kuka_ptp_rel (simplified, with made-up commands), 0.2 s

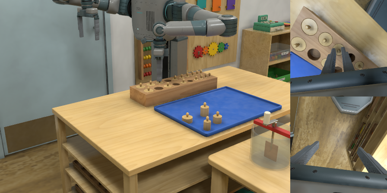R joints 104 32 -85 114 -74 97 -96, 511 -109 1017, 0 0 -100, 0 100 0, 128. L joints 83 71 -86 123 -93 89 -7, 477 395 852, 0 0 -100, -85 -53 0, 19. Torso joints 623. Base. Camera 1883 1525 1432, -70 -62 -35, -66 76 -1

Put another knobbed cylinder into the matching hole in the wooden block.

R: PTP_REL {A1 0.07, A2 -0.03, A3 0.04, A4 -0.04, A5 0.08, A6 0.05, A7 0.01}
L: PTP_REL {A1 5.32, A2 0.85, A3 0.22, A4 -1.53, A5 4.19, A6 3.55, A7 -2.23}
